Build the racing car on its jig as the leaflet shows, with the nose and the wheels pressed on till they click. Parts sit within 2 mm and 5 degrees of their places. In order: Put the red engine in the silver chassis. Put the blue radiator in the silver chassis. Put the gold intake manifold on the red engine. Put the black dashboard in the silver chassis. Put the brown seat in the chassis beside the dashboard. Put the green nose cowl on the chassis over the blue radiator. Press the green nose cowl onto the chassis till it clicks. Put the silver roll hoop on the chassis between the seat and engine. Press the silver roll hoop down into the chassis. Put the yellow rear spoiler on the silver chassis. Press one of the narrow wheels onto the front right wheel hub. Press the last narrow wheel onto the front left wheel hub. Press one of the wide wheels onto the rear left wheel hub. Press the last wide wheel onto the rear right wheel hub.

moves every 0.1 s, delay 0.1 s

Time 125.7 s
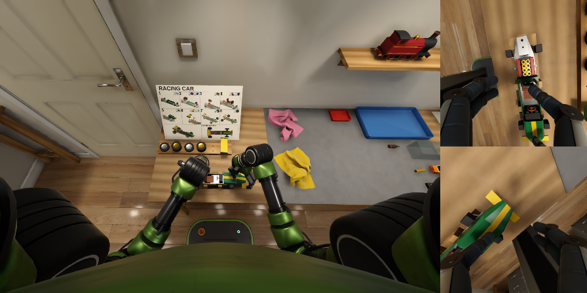C562 R523699308508596472578476442064t500459645i512540646m488540646e556655231 L474690307484598492527512596049t500533645i512467647m488467647e430653227 E500562

L500500498
hold
hold
R500500499
hold
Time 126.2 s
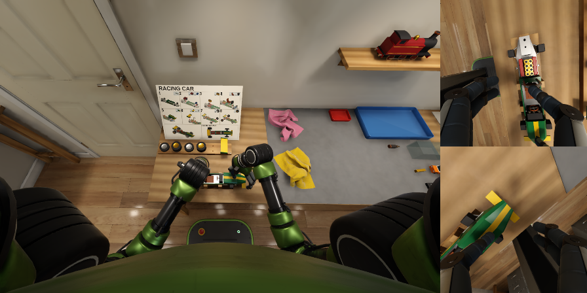C562 R523699308508596472578476442064t500459645i512540646m488540646e556655231 L473690306484598492527512596049t500533645i512467647m488468647e429653226 E500562

hold
R500501500 L500501501
R500502500 L501503502
R500503500 L501504502
R500503499 L500504500
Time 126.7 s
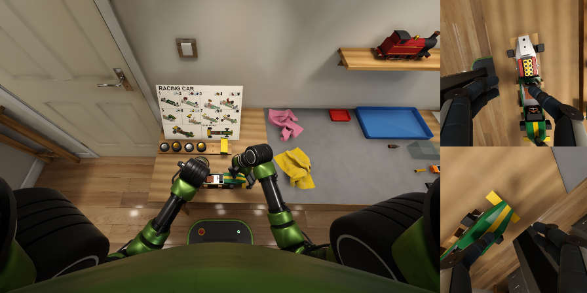C562 R523699308508596472578476442064t500459645i512540646m488540646e556655231 L474690307484598492527512596049t500533645i512467647m488468647e429653226 E500562

hold
L499502498
L499502497t500501501
hold
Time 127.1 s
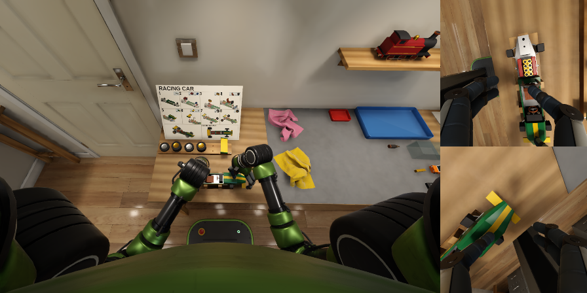C562 R523700308508596472578476442064t500459645i512540646m488540646e556655231 L474691307484598492527512596047t500532645i512467647m488468647e429653226 E500562

L500503497
L500504498
L500506498t500502501
L500506499
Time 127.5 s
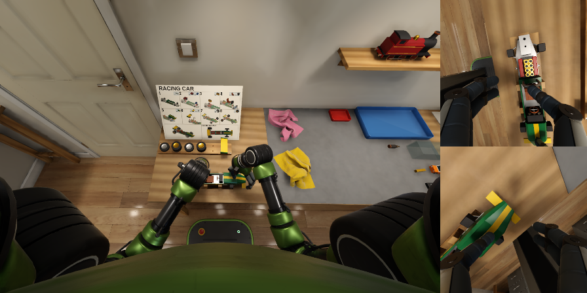C562 R523700308508596472578476441064t500459645i512540646m488540646e556655231 L474692306484598492527512596047t500532645i512467647m488468647e428653226 E500562

L499507499
L499506499
Rt500499500 L499507499t500503500
L499508498
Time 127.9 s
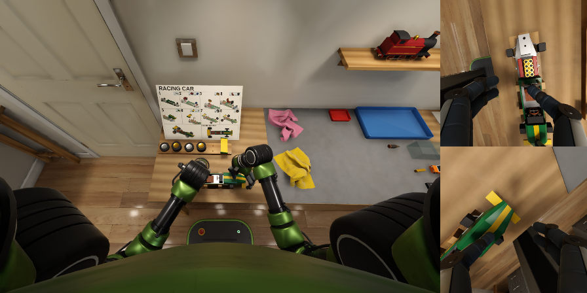C562 R523700308508596472578476441064t500459645i512540646m488540646e556655231 L474693307484598493527511596047t500531646i512467647m488468647e428653225 E500562

L499508498t500504501
L499507498t500505501
L499504498
L499502498t500506502
R500499500t500499501 L499499499
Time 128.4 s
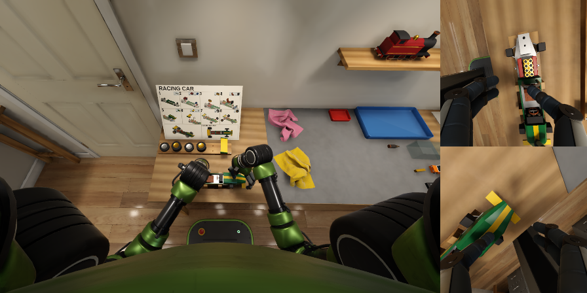C562 R523700308508596472578476441064t500459645i512540646m488540646e556655231 L474693307484599494527510596047t500531645i512467647m488468647e428653225 E500562

R500497500 L500496499t500506502
R500496500 L500495500t500505501
R500496500 L500495500
R500497500t500501499 L500496500t500500499
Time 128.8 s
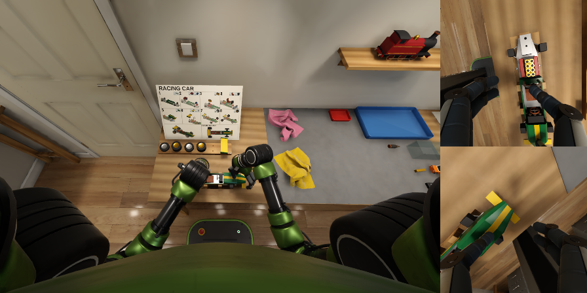C562 R523699308508596472578476442065t500458646i512540646m488540646e556655231 L474692306484598492527512596051t500536646i512467647m488468647e428653225 E500562

Lt500497499
Lt500496499
R500499499
hold
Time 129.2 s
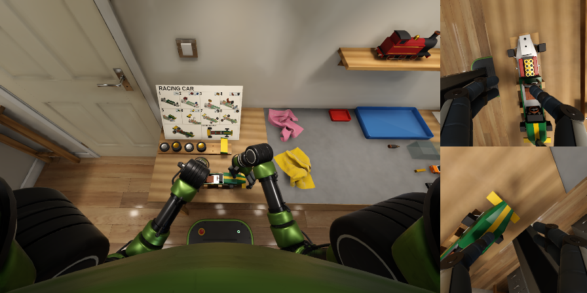C562 R523699308508596472578476442064t500459645i512540646m488540646e556655231 L474691306484598492527512596050t500535646i512467647m488468647e429653226 E500562

hold
R506491501500503500500 L503494504500499500500
R514484503500507500500 L507489511501498500500
R528484508500513500500 L515490526502497500500
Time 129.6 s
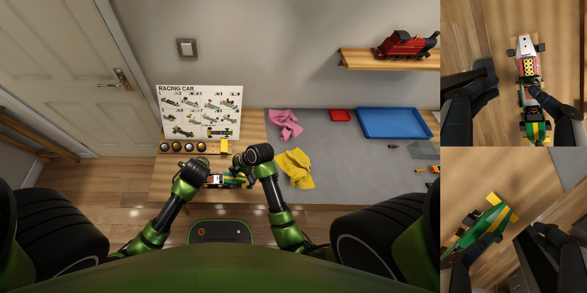C562 R524697308508596472576476440064t500459645i512540646m488540646e556655231 L474690307484598492526512596049t500533645i512467647m488468647e429653226 E500562

R538490511500517500500 L523496539503496500500
R539495512500516500500 L529502550503494501500
R533497510500512499500 L533504556504493501500
R520498506 L534506558505492501500
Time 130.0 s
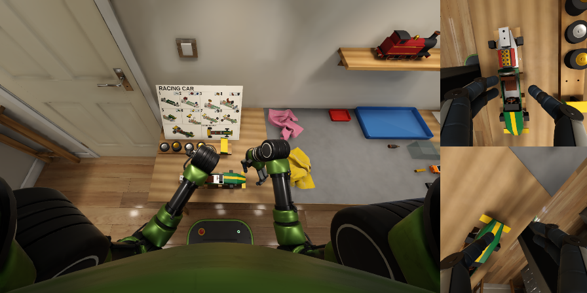C562 R536693312502596471564477427064t500459645i512540646m488540646e553655231 L482689322484598494520510597048t500533645i512467647m488468647e437655238 E500562

R509499502 L534506558505492501500
L533507556505492500500
R500499498500500500500 L532506555505492500500
L528506549505493500500
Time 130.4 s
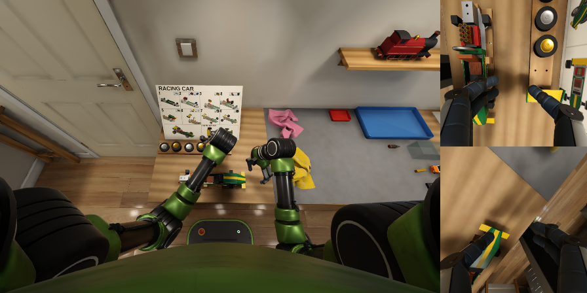C562 R540693313502596471561476425064t500459645i512540646m488540646e552655232 L495692342483598497510505599048t500533645i512467647m488468647e451654256 E500562

L524507543504495500500
L517510530503497500500
R499500499 L510511518502498500500
L505509508
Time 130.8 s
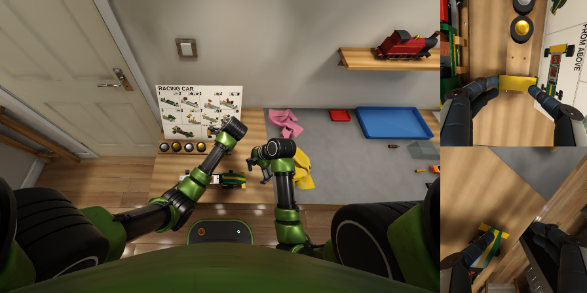C562 R540693312501596470561476425064t500459645i512540646m488540646e552655231 L503695357483598500504501600048t500533645i512467647m488468647e461650269 E500562

hold
L500501500
hold
hold
hold
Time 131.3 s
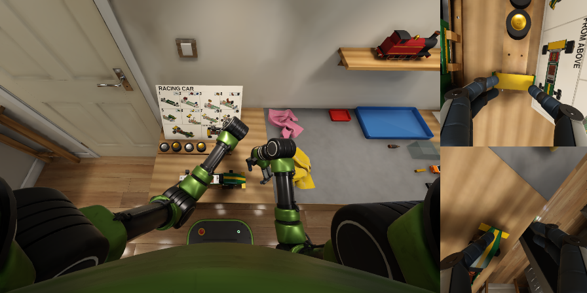C562 R540693313501596470561476425064t500459645i512540646m488540646e552655232 L504697358483598500503500600048t500533645i512467647m488468647e462649271 E500562

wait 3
R499499499
hold
R499499500
hold
R499499499
hold
L500500499t500504500i500496500m500496500
L500501499t500513500i500488500m500487500
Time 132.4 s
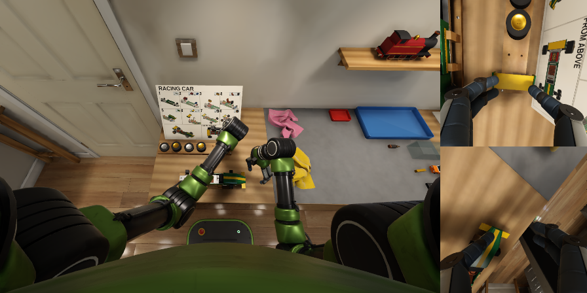C562 R539693313501596470561476425064t500459645i512540646m488540646e552655232 L504697358483598500503500600048t500533645i512467647m488468647e462649271 E500562

L500502499t500521500i500480500m500479500
L499502499t500524500i500476500m500476500
L499502499
L499502499
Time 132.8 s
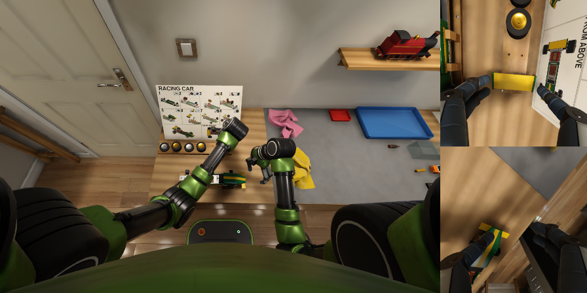C562 R539693313501596470561476425064t500459645i512540646m488540646e552655232 L504698358483598500503500600086t500552646i512450647m488450647e462649271 E500562

L499503499
L500503499
L500503499
L500502499
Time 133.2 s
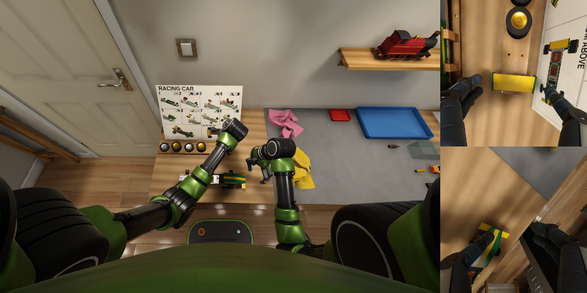C562 R539693313501596470561476425064t500459645i512540646m488540646e552655232 L504699358483598500503500600103t500561646i512440647m488441647e462649271 E500562

L499502499
L499503499
L499503499
L499503499
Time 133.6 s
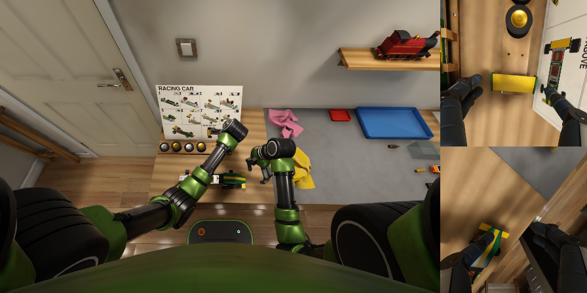C562 R539693313501596470561476425064t500459645i512540646m488540646e552655232 L504700358483598501503500600104t500561646i512440647m488441647e462649271 E500562

L499503499
L500508499
L500514499
L500516499
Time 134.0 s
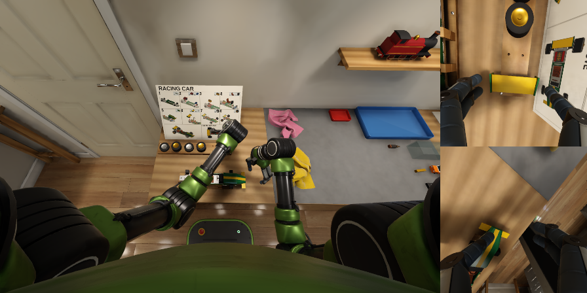C562 R539693313501596471561476425064t500459645i512540646m488540646e552655232 L504702358483598500503500600104t500561646i512440647m488441647e462649271 E500562

L499515499
L499509499
hold
hold
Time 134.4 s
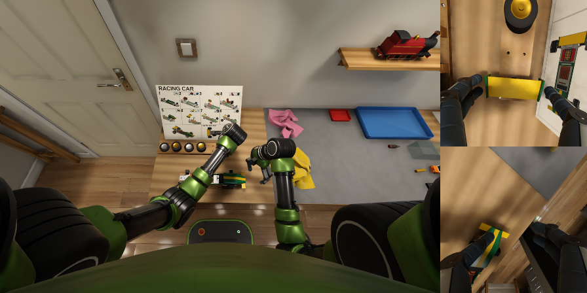C562 R539693313501596470561476425064t500459645i512540646m488540646e552655232 L504707358483598500503500600104t500561646i512440647m488441647e462649271 E500562

hold
Lt500496500i500504500m500503500
Lt500495500m500504500
Lt500495500i500505500
Lt500495500i500505500m500504500
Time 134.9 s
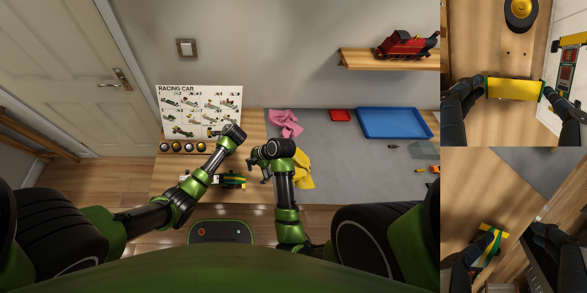C562 R539693313501596470561476425064t500459645i512540646m488540646e552655232 L504707358483598500503500600097t500557645i512443647m488443647e462650271 E500562

Lt500495500i500505500m500504500
Lt500495500i500505500m500504500
Lt500495500i500505500m500504500
Lt500499500i500505500m500504500
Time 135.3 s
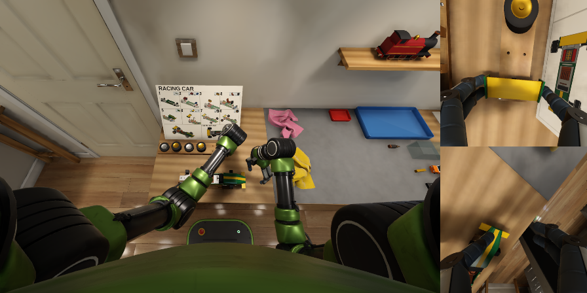C562 R539693313501596470561476425064t500459645i512540646m488540646e552655232 L504707358483598500503500600088t500552645i512448647m488447647e462650271 E500562

Li500499500m500504500
Lt500496500i500503500m500502500
Lt500488500i500507500m500505500
Lt500482499i500512500m500510500
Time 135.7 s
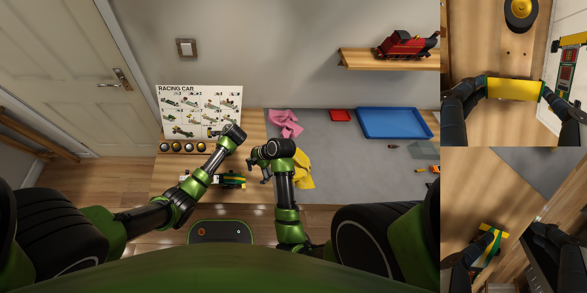C562 R539693313501596470561476425064t500459645i512540646m488540646e552655232 L504707358483598500503500600086t500552645i512449647m488449647e462650271 E500562

L500497499t500482499i500513500m500512500
L500487499t500482499i500515500m500514500
L498474497
L492460492
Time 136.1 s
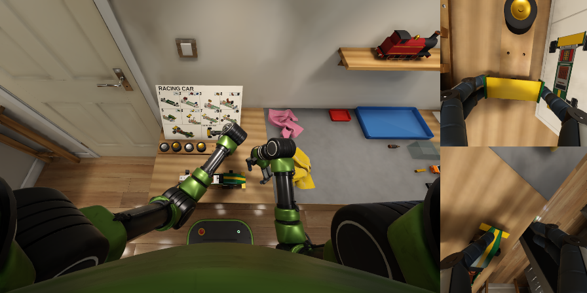C562 R539693313501596470561476425064t500459645i512540646m488540646e552655231 L504705358483598501503500600084t500550645i512449646m488449647e462650270 E500562

R498499499 L483452485
R490499498500497500500 L470456473
R479499497500494500500 L457467462
R465500495500488500500 L448480454
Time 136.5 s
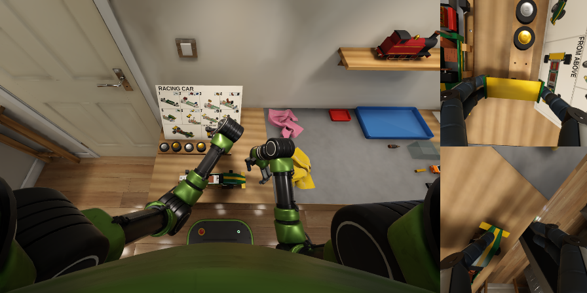C562 R537693312502596470563476426064t500459645i512540646m488540646e552655232 L497690352483599501503500600084t500550645i512449646m488449647e458651266 E500562

R455500494500484500500 L444489451
R448500493500480500500 L444495451
R446500493500478500500 L444499451500499501500
R449502493500479500500 L445501451
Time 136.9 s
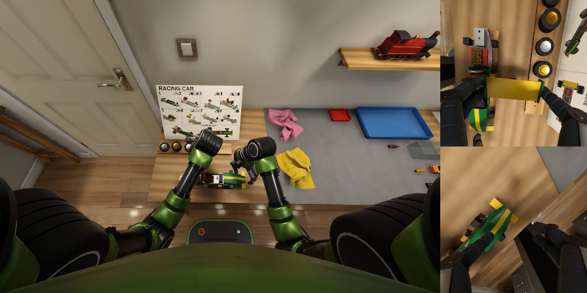C562 R522693311509595471576475440064t500459645i512540646m488540646e554655235 L478686335483599501503500600084t500550645i512449646m488449647e445655249 E500562

R456504494500483501500 L447504452
R470509495500488501500 L453508456
R484513497500493501500 L460512463
R494511498 L473518475
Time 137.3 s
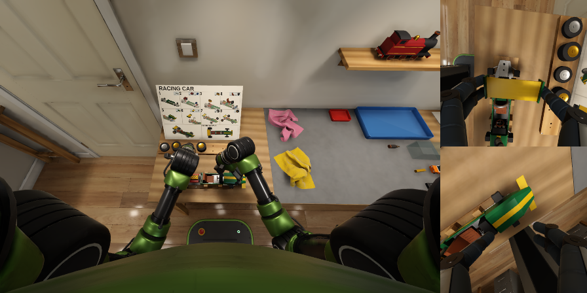C562 R508695310514595474587475457064t500459645i512540646m488540646e553656241 L459688319483599501503499600084t500550645i512449646m488449647e434654227 E500562

L485521486
L494516494
R501500500
hold
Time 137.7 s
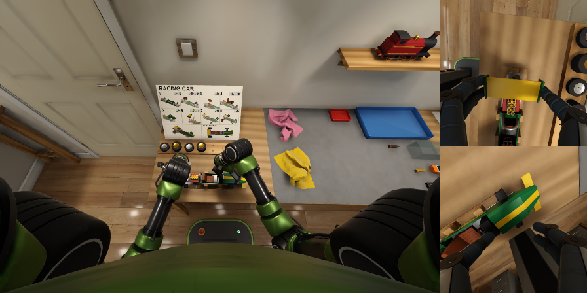C562 R507698310514595474588475458064t500459645i512540646m488540646e553656241 L453694315482598501503500600084t500550645i512449646m488449647e431651217 E500562

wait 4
R501500499
hold
hold
hold
L500500499499500500500
L500501500
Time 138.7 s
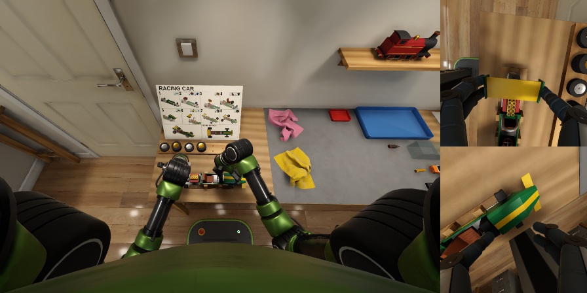C562 R507698310514595474588476458064t500459645i512540646m488540646e553656241 L453694315482598501503500600084t500550645i512449646m488449647e431651217 E500562

L500502500498500499500
L500503500
hold
hold
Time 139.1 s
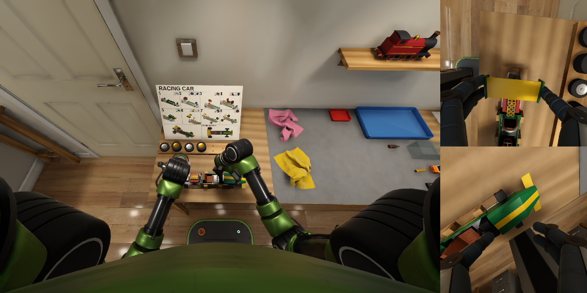C562 R507698310514595474588476458064t500459645i512540646m488540646e553656241 L453695315483599499503502600084t500550645i512449646m488449647e432651218 E500562

L500500499
hold
L500500499
L500500499
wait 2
R500502499 L500500499
R500504499 L501501499
